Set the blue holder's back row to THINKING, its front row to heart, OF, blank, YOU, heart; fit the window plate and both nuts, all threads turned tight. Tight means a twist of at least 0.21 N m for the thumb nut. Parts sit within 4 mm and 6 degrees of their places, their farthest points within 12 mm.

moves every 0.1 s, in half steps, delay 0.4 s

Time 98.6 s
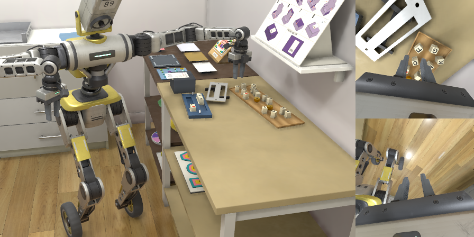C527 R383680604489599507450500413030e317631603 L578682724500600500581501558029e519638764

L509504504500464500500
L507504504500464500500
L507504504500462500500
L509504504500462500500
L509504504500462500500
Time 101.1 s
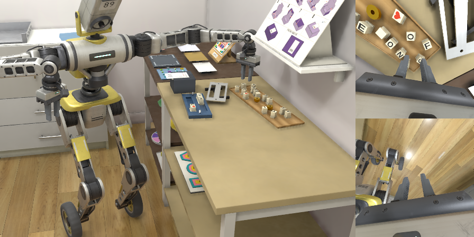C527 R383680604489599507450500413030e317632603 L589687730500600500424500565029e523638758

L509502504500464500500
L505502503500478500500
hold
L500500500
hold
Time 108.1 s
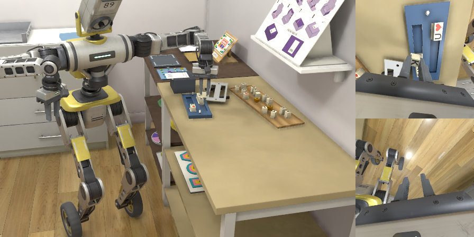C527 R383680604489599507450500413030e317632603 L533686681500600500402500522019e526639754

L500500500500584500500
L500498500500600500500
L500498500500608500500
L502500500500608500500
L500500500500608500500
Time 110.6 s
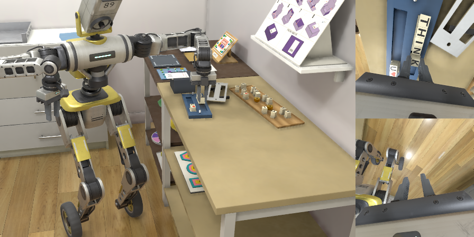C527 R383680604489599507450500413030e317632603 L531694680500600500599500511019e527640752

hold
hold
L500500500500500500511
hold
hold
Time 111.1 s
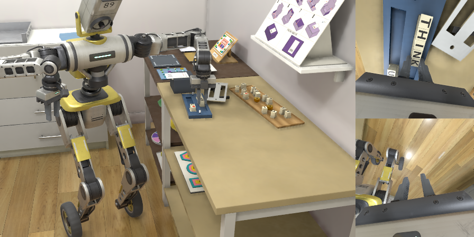C527 R383680604489599507450500413030e317632603 L531697680500600500599500511019e526640752

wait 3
L500482500
L502466498500498500500
L517462495496490499500
L533470490494478499500
L543478488492470498500
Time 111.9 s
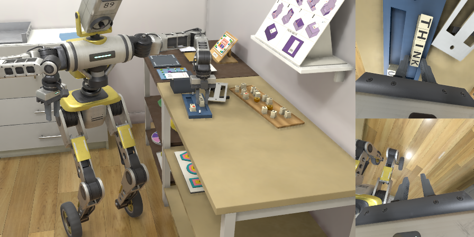C527 R383680604489599507450500413030e317632603 L531697681500600500599500511030e526640752

L550486486490468498500
L554490484489466496500
L554494486489466494500
L554494486491466494500
L554494486491466494500
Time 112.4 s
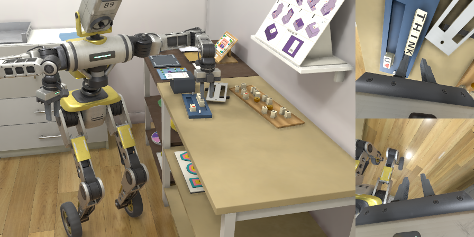C527 R383680604489599507450500413030e317632603 L537689679501600496597500525030e527639752

L556496485491466494500
L556498487491466494500
L556498487491466492500
L554498486492466490500
L553498488494466491500
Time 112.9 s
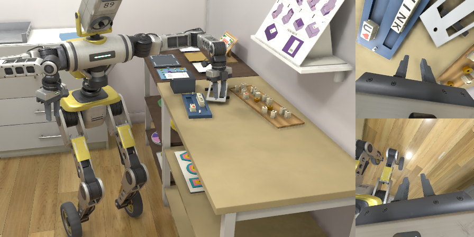C527 R383680604489599507450500413030e317632603 L552687675508599488584500555030e527640750

L555498489494464491500
L556500487494466491500
L555502489494466491500
L555502489494466489500
L555502489496466489500
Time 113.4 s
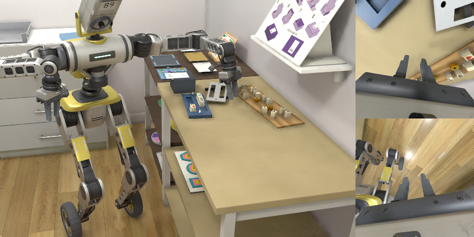C527 R383680604489599507450500413030e317632603 L567686672519597485561500579030e530642746

L555502491498466489500
L555504491498466489500
L555506491498466487500e508506461
L555508491498466487500e506504460
L548508493498470489500
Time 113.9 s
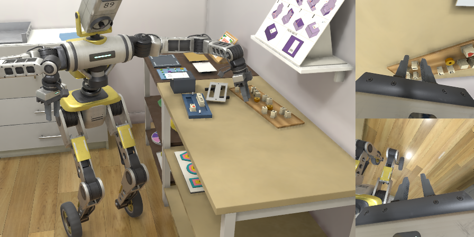C527 R383680604489599507450500413030e317632603 L583687668532594489533500595030e532645738

L540510494500474492500
L529510496501480494500
L521508496501486494500
L513506498501492496500
L506506499500496498500
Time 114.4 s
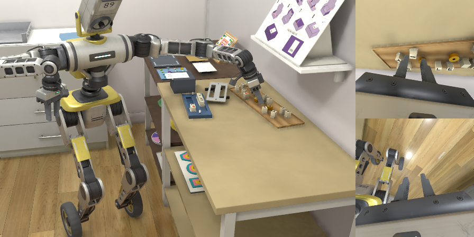C527 R383680604489599507450500413030e317632603 L597688666543590499502500600030e534647727

L504504501
hold
hold
hold
L500514498
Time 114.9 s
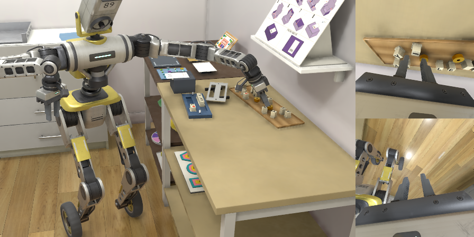C527 R383680604489599507450500413030e317632603 L603691665546588505489500599030e535648721

L502530498498502500500
L500532500
L500524500
L500514500
hold
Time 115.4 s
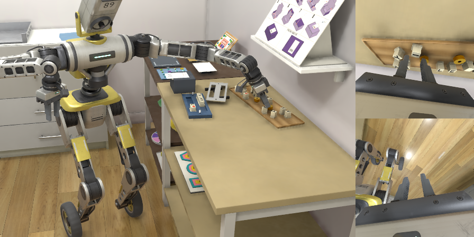C527 R383680604489599507450500413030e317632603 L603693665547588505490500599030e535649720

hold
hold
L500498500500500500480
hold
hold
hold
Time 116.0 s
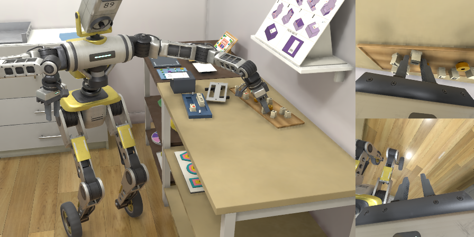C527 R383680604489599507450500413030e317632603 L603697665547588504490501600030e534651721

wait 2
L500482500
L496464499500502500500
L484458501500512500500
L467464504502522500500
L454474505502530500500
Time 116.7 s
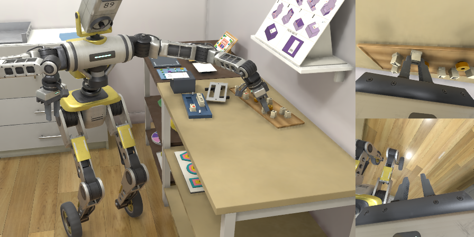C527 R383680604489599507450500413030e317632603 L603697665547588504490500600019e534651721

L446484505500536500500
L444490505500538502500
L442490505500538502500
L442490505500536500500
L442492507500536500500
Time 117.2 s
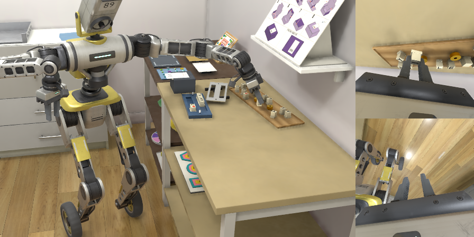C527 R383680604489599507450500413030e317632603 L595688666547588496509500600019e534647729

L442494507500538502500
L442494507500538502500
L442494505500538500500
L442494505500538500500
L442496507500536502500
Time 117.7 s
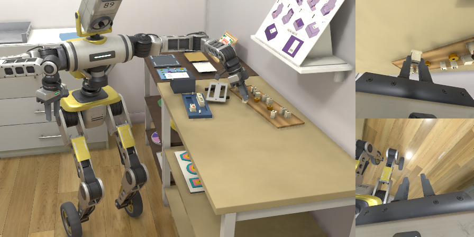C527 R383680604489599507450500413030e317632603 L579685667543588480543500590019e530643744

L439498508500536502500
L440498506500538500500
L440498506500538500500
L439500508500538500500
L439502508500538500500
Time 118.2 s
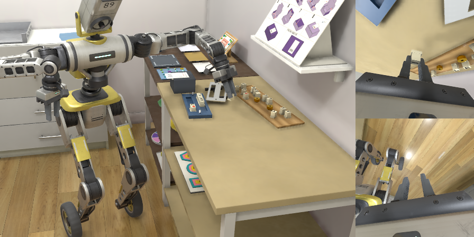C527 R383680604489599507450500413030e317632603 L563684669533588466572500570019e525638756

L441504509502536502500e481492525
L441508509502536502500e484500517
L448510506500532500500e484494519
L456510505500528500500e487490516
L466510505500522500500e490496510
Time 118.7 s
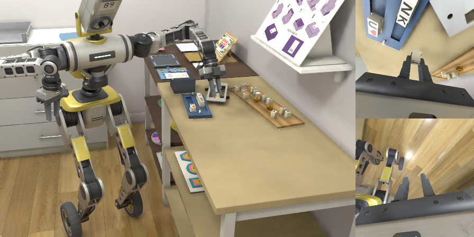C527 R383680604489599507450500413030e317632603 L544684671518588457593500537019e517633765

L475510503500514500500
L485508503500508502500
L491506502500506502500
hold
L498502500
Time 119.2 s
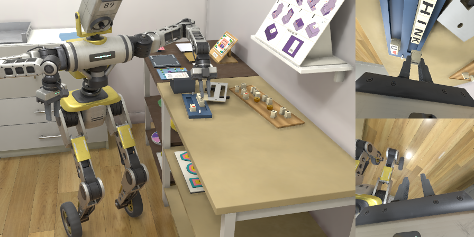C527 R383680604489599507450500413030e317632603 L534686673508588454599499515019e514631768

hold
hold
L502516500
L502530500
L500532500
L500526502
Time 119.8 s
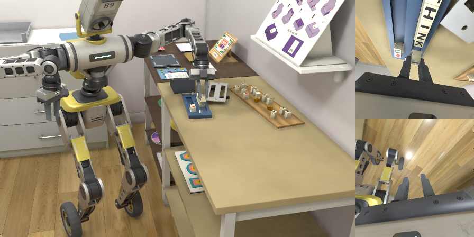C527 R383680604489599507450500413030e317632603 L532687673505588453599500512019e514631769

L499522504
L499518504
L500512502
L500506500
L500504500
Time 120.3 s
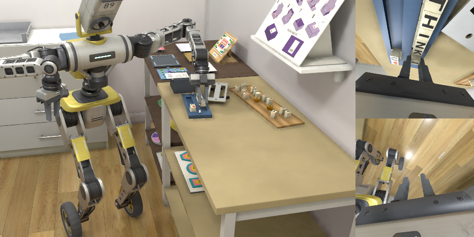C527 R383680604489599507450500413030e317632603 L532694673505588453599500512019e514631768

hold
hold
L500500500500500500511
hold
hold
L500500500
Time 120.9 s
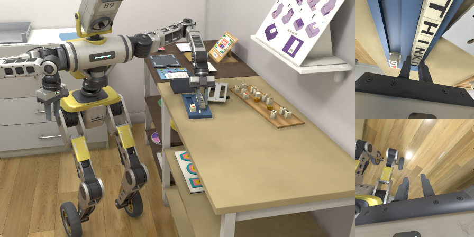C527 R383680604489599507450500413030e317632603 L532697673505588453599500512019e515631768

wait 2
L500484500
L504468503502500500500
L521464516506500499500
L544470533510500500500
L562480549512502502500
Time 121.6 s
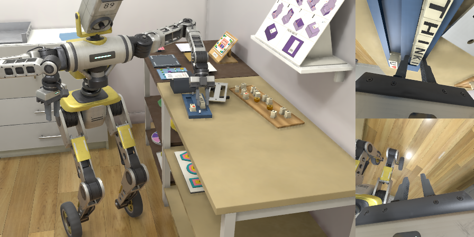C527 R383680604489599507450500413030e317632603 L532696673505588453599500512030e515631768

L572488559516502503500
L574492566516500501500e500504500
L574496570516500501500
L571498575518502502500
L568498577518502502500
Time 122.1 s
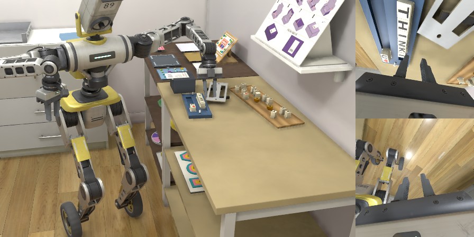C527 R383680604489599507450500413030e317632603 L543689682504592460599500511030e513630770

L567498575516500499500
L566502577518500500500
L569504573518500502500
L572506568518500502500
L580508561518502500500
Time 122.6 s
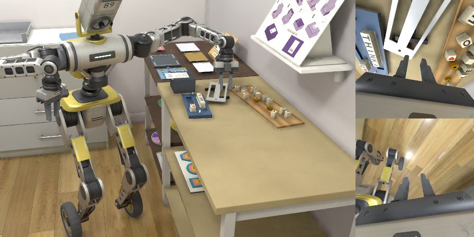C527 R383680604489599507450500413030e317632603 L562687702502597475600500510030e513630770

L584510551516502499500
L579512534514500501500
L570510518512500500500
L554508505508500500500
L539506500506500499500
